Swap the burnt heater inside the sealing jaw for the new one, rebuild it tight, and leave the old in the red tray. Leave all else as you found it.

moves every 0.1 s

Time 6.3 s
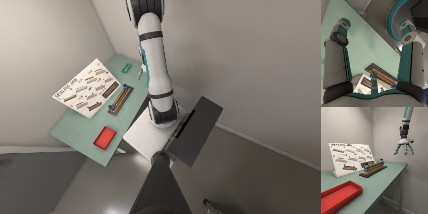C569 R474692400500600500441500419158t500410647i585472647m553573647r447573647l415472647e488544347

R501499499
B504498500
B514495500
B526491500
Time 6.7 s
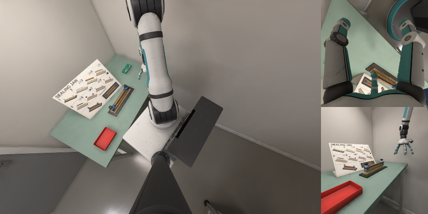C569 R473692402500600500441500419158t500410647i585472647m553573647r447573647l415472647e487543349

B532488500
B529489500
B519493500
hold
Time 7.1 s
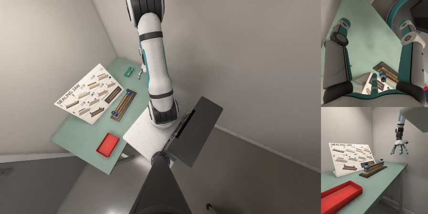C570 R476695394500600499440500420158t500410647i585472647m553573647r447573647l415472647e490546340

hold
hold
R499500500
hold
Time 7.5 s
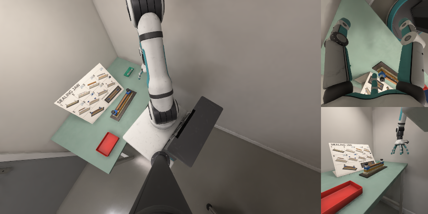C568 R474689403500600500440500420158t500410647i585472647m553573647r447573647l415472647e487540350

hold
hold
hold
hold
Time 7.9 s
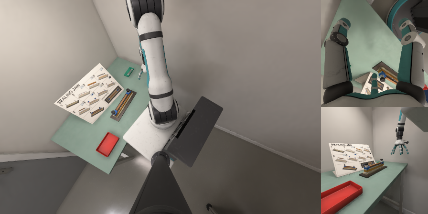C568 R474689402500600500441500420158t500410647i585472647m553573647r447573647l415472647e488541349

Ri504499498l496499498
Ri512496494l488496494
Ri513496493l487496493
Ri517494490l483494490
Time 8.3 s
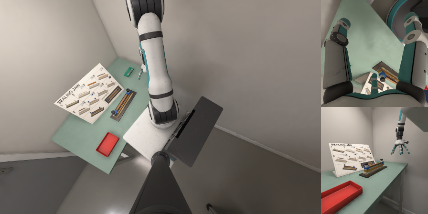C568 R474689402500600500441500420158t500410647i596469641m553573647r447573647l404469641e488541349

Ri513496491l487496491
Ri512496491l488496491
Ri509497492l491497492
Ri506498495l494498495
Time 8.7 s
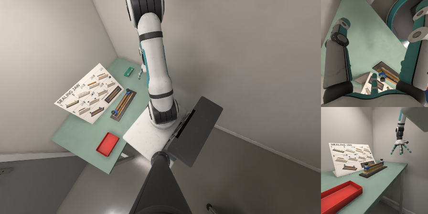C568 R474689402500600500441500420158t500410647i611464631m553573647r447573647l389464631e488541349

R500499499500501500500t500501500m499499500r501499500
R498499498500507500500t500505500m497496500r503496500
R495499496500515500500t500508500m495494500r505494500
R491499493500527500500t500510500m494492500r506492500
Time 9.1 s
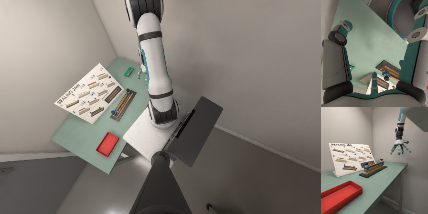C568 R473689402500600500429500430151t500417647i613463629m549567647r451567647l387463629e487541349

R487499491500539500500t500510500m494492500r506492500
R484499489500545500500t500508500m494491500r506491500
R484499489501547500500t500506500m494491500r506491500
R484499489501547500500t500505500m494491500r506491500
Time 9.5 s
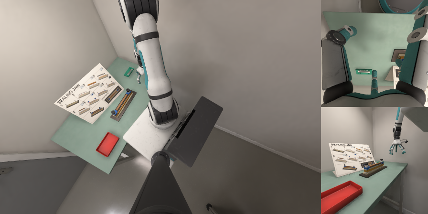C568 R466689397500600500401501489126t500427647i613463629m541557647r459557647l387463629e484540347

R484499489500547501500t500506500m494491500r506491500
R484499489500547501500t500507500m494491500r506491500
R484499489500548500500t500508500m493491500r507491500
R484500489500548500500t500508500m493491500r507491500
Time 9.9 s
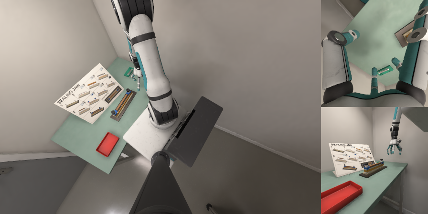C568 R459689393501600500417500556103t500436647i613463629m534546647r466546647l387463629e480539345

R484500490500547501500t500508500m493491500r507491500
R484499490500547501500t500508500m493491500r507491500
R484499489500547500500t500508500m493490500r507490500
R484500489500548500500t500509500m493490500r507490500
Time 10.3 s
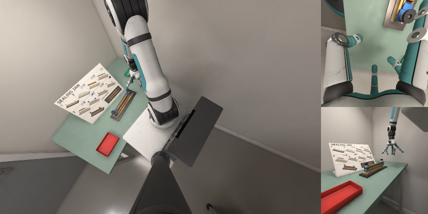C568 R451689389501600500472500596079t500446647i613463629m526535647r474535647l387463629e476539343

R484500490500548501500t500510500m493490500r507490500
R484500490500547501500t500511500m493490500r507490500
R485500489500547501500t500511499m496495499r504495499
R484501489500548500500t500511499m496495499r504495499
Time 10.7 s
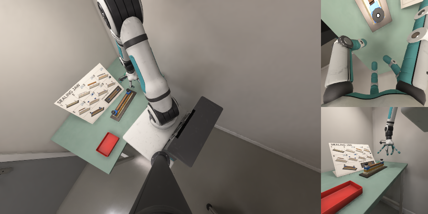C568 R444690385500600500541500591054t500459647i613463629m519526647r481526647l387463629e472539341

R484501490500548500500t500511500
R484501490500547501500t500511500
R484501489500547501500t500504499m497496499r503496499
R485501489500547500500t500499500m501500500r499500500
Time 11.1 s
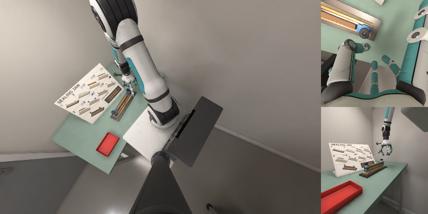C568 R437691381500600500590500544041t500469646i613463629m516522646r484522646l387463629e468540339

R484502490500548500500t500502500m500500501r500500501
R484503490500548501500t500510496i499501501m496494497r504494497l501501501
R484503490500547501500t500521490i496501504m490486492r510486492l504501504
R485504490500546500500t500499501i500500499m501501500r499501500l500500499
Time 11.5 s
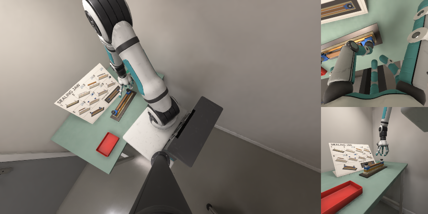C568 R430692377500600500597500476020t500482640i611464631m511515642r489515642l389464631e464541338

R487506491500541500500t500493504m504506503r496506503
R491507493500529500500
R495506496500517501500
Rt500499501i501500500l499500500
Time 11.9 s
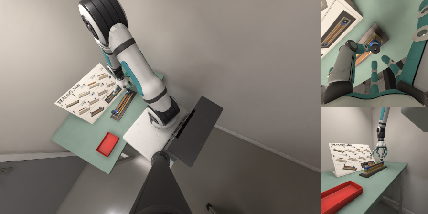C568 R426695374500600500581500441040t500472646i612463629m516523646r484523646l388463629e461543338

R501501500i501500500l500500501
R501500500500500500500l500500501
hold
hold
hold
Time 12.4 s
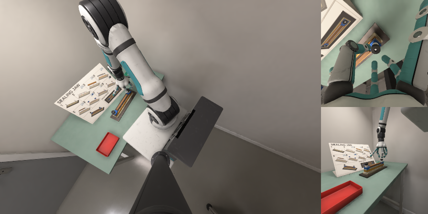C568 R426695374500600500581500441041t500471647i613463629m517523646r483523646l388464630e460544338

Rl499500499
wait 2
Rl498499498
hold
R502498500
Rl499500499
hold
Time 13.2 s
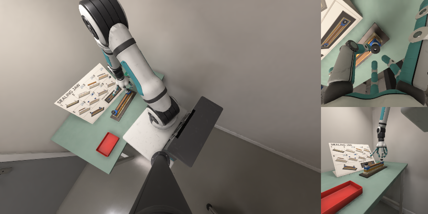C568 R426695374500600500581500441041t500471647i613463629m517523646r483523646l387463629e461543338

hold
R503506501
R504513502
R504516502l498499498
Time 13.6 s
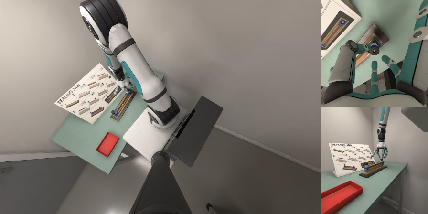C568 R427698375500600500581500441041t500471647i613463629m517523646r483523646l389464631e460545340

R502515500
R501509500
Rl500500499
R501499500
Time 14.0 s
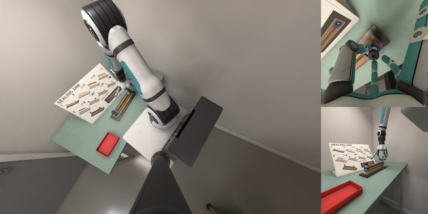C568 R427702375500600500581500441041t500471647i613463629m517523646r483523646l387463629e458548342

hold
Rl496499497
Rl496499496
hold
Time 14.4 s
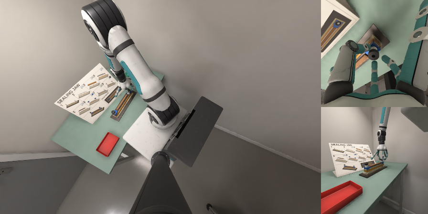C568 R427702375500600500581500441041t500471647i613463629m517523646r483523646l388464630e458548342

Rl499500499
Rt500502500m499499500r501499500
Rt500506500m497496500r503496500
R501499500500499500500m495493500r505493500
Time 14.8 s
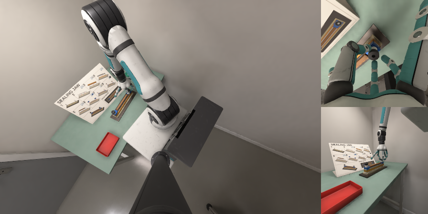C568 R427702375500600500581500441035t500475647i613463629m515521647r485521647l387464629e458548342

R501499500500498500500t500506500m497496500r503496500
R501499500500496500500t500505500m497496500r503496500
R501500499500492500500t500503498m499499499r501499499
R501500499500485500500t500508495i497501503m496495497r504494497l504501504
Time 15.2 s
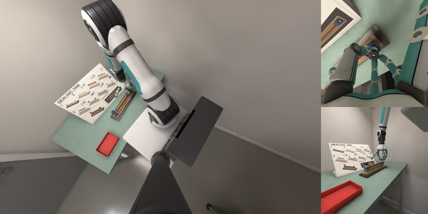C568 R427702375500600500586500449027t500478647i613463629m512517646r488517646l387464629e458548342

R501500499500469500500t500514492i494502505m494491494r507491494l506502505
R501499499500455500500t500519489i494502505m492488492r509487491
R501499499500448500500t500520489i494502505m492488492r510486491l506502505
R502499498500447500500i494502505r509486491l506502505
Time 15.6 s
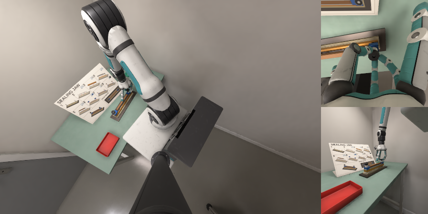C568 R427702375500600500599500512023t500480646i606466635m511515645r489516645l394466635e458548342

R502498498500446500500t500519489i494502505m491488492l506502505
R502498498499446500500i494502504l506502504
R502499498499447500500i494502504r507485492l507502504
R502499498500447500500
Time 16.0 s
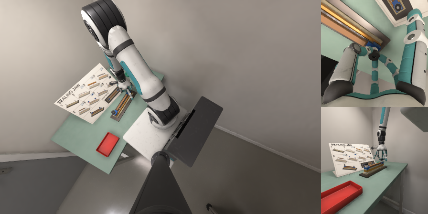C568 R427702375500600500563500578023t500480646i599468640m511515645r490517645l402469641e458548342

R503498498500446500500i494502503r507485491l506502504
R503499498500446500500l506502503
R503499498500447500500i495501502r507484491
R503499498500447499500i495501502
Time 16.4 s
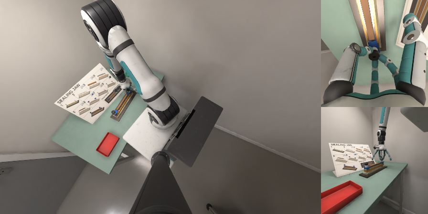C568 R427702375500600501489499599023t500480646i593470643m511515645r490517646l409471644e458548341

R503499499500447499500i496501502m490487491l503501501
R503499499499447499500
R503499499499446500500
R504499499500446500500
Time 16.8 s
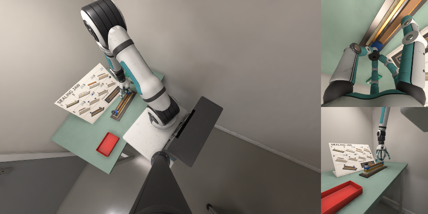C568 R427702375500600500422500563023t500481646i590471645m511515645r489517646l411471645e458548342

R504499499500447500500
R503499500500447499500
R503499500500447499500t500517490r507483490
R503499500500446500500
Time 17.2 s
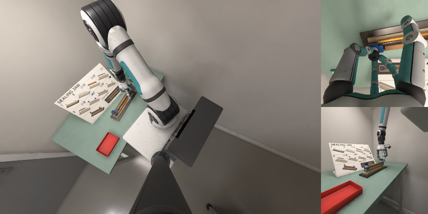C568 R427702375500600501400500490023t500481646i589471645m510515645r488517646l411471645e458548342

R503499500499446500500
R502499501500447500500
R502499501500447500500
R502499501500447500500
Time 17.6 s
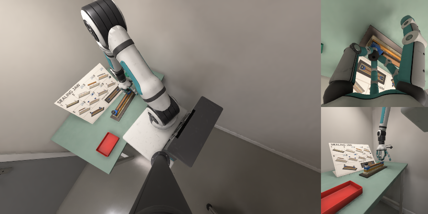C568 R427702375500600500436500423023t500480646i589471645m509515645r487516646l411471645e458548342

R501499501500447500500
R501499501500447500500m494486491r510484489
R501499500500447500500
R501499500501447500500
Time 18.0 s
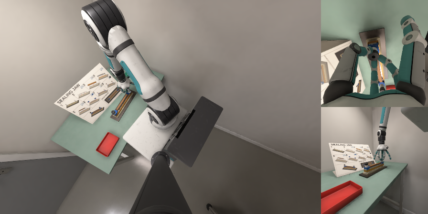C568 R427702375500600500509500400022t500480646i589471645m509514644r488516645l411471645e458548342

R500499500500447500500
R500499500500460500500
R501499500500481500500r508485491
hold
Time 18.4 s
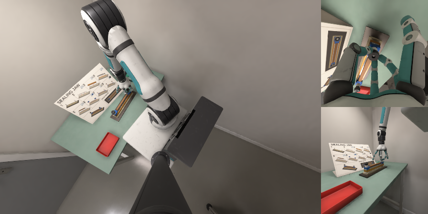C568 R427702375500600500553500415022t500480646i589471645m510514644r489516645l411471645e458548342

hold
Rt500513494m494491495r506489494
R500499499500502501500t500504498m498497498r502497498
Rt500499500m500501500r499500500
R501499499500504500500r499500500
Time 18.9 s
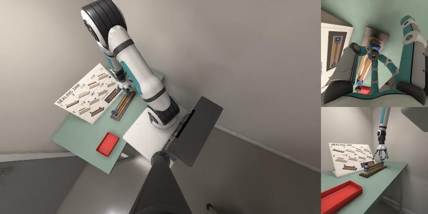C568 R427702375500600500551500414025t500478646i589471645m511515645r489517646l411471645e458548342

R501499499500509500500m500501500r499500500
R500500500500516500500t500500499r499500499
R501500500500531500500t500498500i502500499m502502500r498502500l498499499
R501499500500545500500t500498500
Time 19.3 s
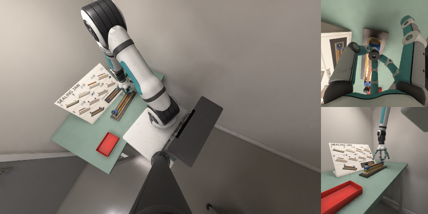C568 R427702375500600500527500404028t500477646i590471645m512516645r487518645l411471645e458548342

R501499500500551500500m501502499
R501499499500552500500
R501499499500553500500i504498498m500501500l496499498
R501499500500553500500t500499500i511496493m501502501r499501500l487496493
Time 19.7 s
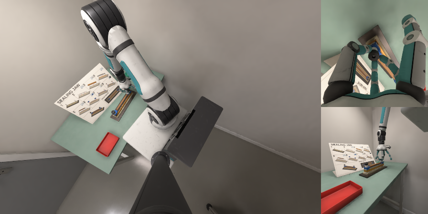C568 R427702375500600500453500412031t500476646i592470644m513518644r486519646l409470644e458548342

R501499500500553500500i513495492m502502502l484495490
R501500500500553500500i513496491m502502502r499501501l485495490
R501499500500553500500t500499500i510497493r499501501l490497492
R501499500500553500500i508498493l494498494
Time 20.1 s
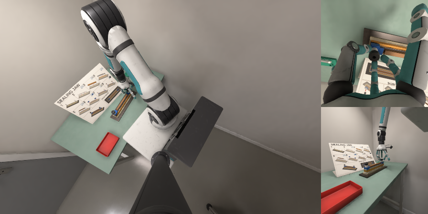C568 R427702375500600500404500471035t500475646i606465634m515520646r485521647l391465633e458548342

R501499500500553500500i506498495l496499497
R501500500500553500500
R501499500500553500500
R501499499500553500500
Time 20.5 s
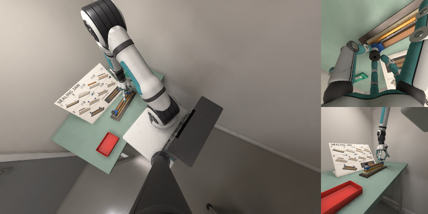C568 R427702375501600500412501547035t500474646i612463629m515520647r485521647l387464629e458548342

R501499499500553501500
R501499500500553501500
R501499500500553500500
R501499500500553500500
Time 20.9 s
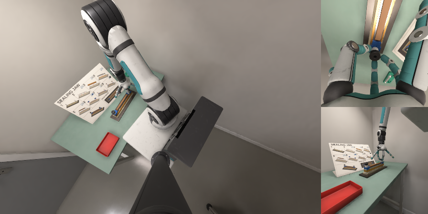C568 R427702375500600500471500596035t500474646i613463629m515520647r485521647l387464629e458548342

R501500500500553500500
R501499500500553500500
R501499500500552500500
R501499500500552500500
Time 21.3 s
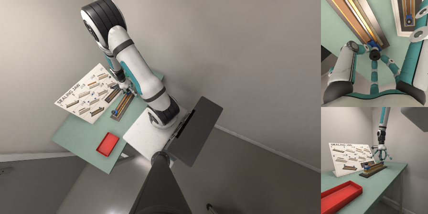C568 R427702375500600500546500589035t500474646i613463629m515520647r485521647l387464629e458548342

R502500499500553500500
R502499499500553500500
R501499500500553500500
R501499500500553500500
